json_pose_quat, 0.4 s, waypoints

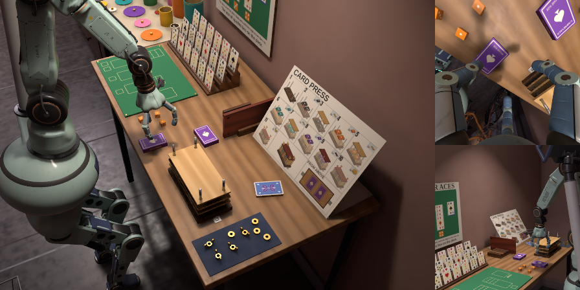R 270 -103 110, 9 -12 -99, 24 -96 14, 94, tips 0 -55 147, 47 28 147, -47 27 147. Base. Camera -27 -1146 1079, 32 63 -71, 89 -45 0
{"arm": {"position": [0.270, -0.103, 0.110], "rotation": [0.067, 0.989, 0.124, 0.036], "gripper": 0.094, "thumb": [0.000, -0.055, 0.147], "index": [0.047, 0.028, 0.147], "middle": [-0.047, 0.027, 0.147]}, "base": [0.000, 0.000, 0.000]}

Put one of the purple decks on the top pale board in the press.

{"arm": {"position": [0.253, -0.085, 0.053], "rotation": [-0.003, 1.000, -0.022, -0.003], "index": [0.048, 0.028, 0.147], "middle": [-0.048, 0.027, 0.147]}}
